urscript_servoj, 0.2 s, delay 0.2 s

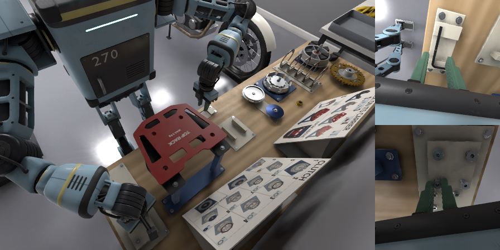R joints 79 31 -81 71 74 -81 25, 550 -230 53, 0 1 -100, 25 -97 0, 15. L joints 87 59 -105 128 67 -74 163, 318 248 61, 1 -1 -100, 100 -1 1, 31. Torso joints 504. Base. Camera 717 -216 771, -42 39 -82, 63 77 5
servoj([1.3852, 0.5493, -1.4159, 1.2369, 1.2848, -1.4171, 0.4301]) # right
rq_move(221) # right
servoj([1.5153, 1.0264, -1.8251, 2.2337, 1.1610, -1.2847, 2.8463]) # left
rq_move(183) # left
set_torso([0.504])
set_base([0.000, 0.000, 0.0000])

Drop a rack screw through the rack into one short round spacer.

servoj([1.5018, 0.5999, -1.3800, 1.3452, 1.3565, -1.5580, 0.4637]) # right
rq_move(255) # right
servoj([1.5124, 1.0252, -1.8267, 2.2311, 1.1605, -1.2828, 2.8455]) # left
